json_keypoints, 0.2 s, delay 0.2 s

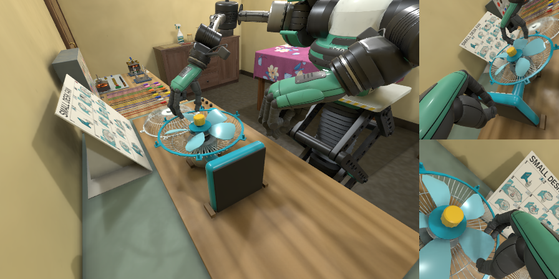R 581 -161 978, 0 -1 -100, 100 6 0, 45, tips 15 17 124, 24 77 125, 6 77 125, -10 41 66, -21 39 59. L 527 148 1036, 15 -19 -97, -63 74 -24, 0, tips 15 -40 124, 17 -52 125, 6 -44 68, -10 -41 60, -21 -40 55. Base. Camera 773 372 1246, -36 -74 -57, -87 48 -9
{"right": {"points": [580.7, -159.1, 1097.5, 548.3, -162.6, 977.6, 613.0, -158.8, 977.5], "thumb": [14.8, 17.3, 124.5], "index": [23.9, 77.3, 125.0], "middle": [6.4, 76.8, 125.1], "ring": [-9.7, 40.6, 65.7], "little": [-21.4, 38.9, 59.4]}, "left": {"points": [508.7, 170.8, 1152.2, 520.4, 155.0, 1033.4, 533.0, 140.3, 1038.3], "thumb": [14.6, -40.4, 123.5], "index": [16.7, -52.2, 125.0], "middle": [6.3, -44.0, 68.0], "ring": [-9.5, -40.8, 60.2], "little": [-21.0, -39.9, 54.6]}, "base": [0.0, 0.0, 0.000]}

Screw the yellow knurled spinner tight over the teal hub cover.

{"right": {"points": [577.0, -158.8, 1098.1, 546.4, -162.2, 978.1, 607.5, -158.6, 978.1], "thumb": [14.4, 16.3, 124.8], "index": [22.9, 73.3, 125.0], "middle": [6.4, 72.9, 125.1], "ring": [-9.8, 40.6, 65.8], "little": [-21.0, 39.2, 59.5]}, "left": {"points": [508.2, 171.0, 1152.4, 519.9, 155.2, 1033.6, 532.6, 140.5, 1038.5], "thumb": [15.2, -42.8, 122.8], "index": [17.4, -49.8, 124.2], "middle": [6.3, -44.1, 68.0], "ring": [-9.6, -41.1, 60.2], "little": [-19.9, -39.2, 55.1]}}
